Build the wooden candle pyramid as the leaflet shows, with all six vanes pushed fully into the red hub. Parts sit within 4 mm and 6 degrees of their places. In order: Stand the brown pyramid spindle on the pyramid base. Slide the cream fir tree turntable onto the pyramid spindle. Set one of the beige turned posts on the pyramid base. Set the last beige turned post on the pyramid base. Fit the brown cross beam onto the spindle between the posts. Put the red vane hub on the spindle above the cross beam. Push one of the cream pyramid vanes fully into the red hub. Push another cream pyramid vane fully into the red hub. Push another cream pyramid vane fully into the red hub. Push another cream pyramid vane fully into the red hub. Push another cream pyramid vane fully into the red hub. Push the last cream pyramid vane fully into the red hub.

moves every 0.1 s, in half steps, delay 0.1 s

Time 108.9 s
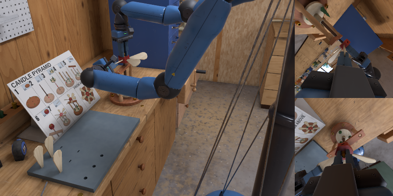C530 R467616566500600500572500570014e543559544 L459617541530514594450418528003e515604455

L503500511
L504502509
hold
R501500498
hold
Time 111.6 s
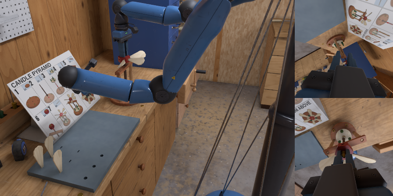C530 R467616566500600500544500590014e544560544 L435628498508562578431446549025e509602444

R500500500500466500500 L461522436467484497500
R501500498500466500500 L461522436468484495500
R501500498500466500500 L461522436468482495500
R500500500500466500500 L462524434468484495500
R500500500500466500500 L462522434468484495500
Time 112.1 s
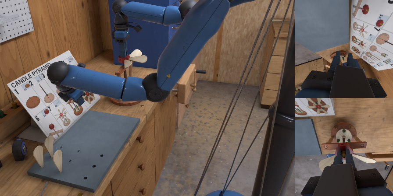C530 R467616566500600500512500599014e544560543 L424635480500582557421465550025e502599443

R502500501500466500500 L462522434468484495500
R502500501500466500500 L462520434467482497500
R500500500500468500500 L462520434467482497500
R500500500500474500500 L462520434468484495500
R500500500500482500500 L462518434468484495500
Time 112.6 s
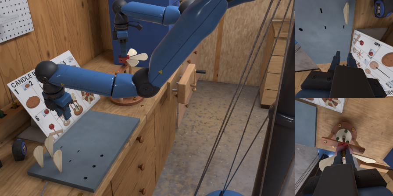C530 R467616566500600500481500598014e544560543 L414641461498596529412484545025e494593442

L463518432468482495500
R501500498500498500500 L466516436470484496500
L472512449473488498500
L480508463480490498500
L491504481
